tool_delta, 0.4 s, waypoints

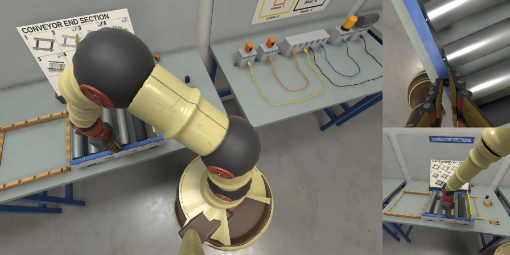R -348 798 286, 0 100 0, 6 0 100, 10. Base. Camera 905, 0 90 44, 100 0 0

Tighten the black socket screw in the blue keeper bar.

R499500500500500504515 B500500500
